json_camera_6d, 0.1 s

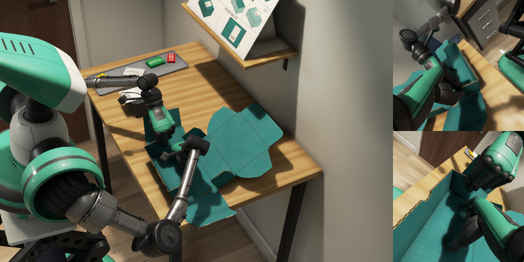R -58 128 1725, -1 74 67, -43 -61 67, 68, tips 16 -10 123, 15 102 125, 6 44 74, -10 40 66, -21 39 59. L -126 43 1733, 4 73 68, -43 -61 67, 0, tips 16 -38 124, 23 -50 125, 6 -51 126, -10 -42 56, -22 -42 51. Base. Camera 1255, 2 -75 -66
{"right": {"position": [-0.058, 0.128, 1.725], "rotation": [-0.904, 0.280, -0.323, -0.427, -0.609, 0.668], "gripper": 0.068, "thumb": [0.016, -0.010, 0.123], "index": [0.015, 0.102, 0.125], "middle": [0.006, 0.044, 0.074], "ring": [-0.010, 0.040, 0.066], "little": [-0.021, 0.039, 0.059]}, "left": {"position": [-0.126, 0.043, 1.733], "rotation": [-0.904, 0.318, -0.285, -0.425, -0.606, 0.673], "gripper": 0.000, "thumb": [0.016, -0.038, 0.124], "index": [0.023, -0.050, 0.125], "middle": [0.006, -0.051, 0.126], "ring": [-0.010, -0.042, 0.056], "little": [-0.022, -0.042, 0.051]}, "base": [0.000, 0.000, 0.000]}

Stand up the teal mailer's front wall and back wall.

{"right": {"position": [-0.058, 0.141, 1.732], "rotation": [-0.905, 0.269, -0.329, -0.425, -0.591, 0.686], "gripper": 0.053, "thumb": [0.019, -0.009, 0.122], "index": [0.016, 0.091, 0.127], "middle": [0.006, 0.044, 0.074], "ring": [-0.010, 0.041, 0.065], "little": [-0.021, 0.039, 0.059]}, "left": {"position": [-0.109, 0.046, 1.746], "rotation": [-0.900, 0.254, -0.353, -0.433, -0.607, 0.666], "gripper": 0.000, "thumb": [0.018, -0.066, 0.111], "index": [0.020, -0.036, 0.119], "middle": [0.005, -0.036, 0.117], "ring": [-0.011, -0.042, 0.056], "little": [-0.021, -0.041, 0.052]}, "base": [0.000, 0.000, 0.000]}
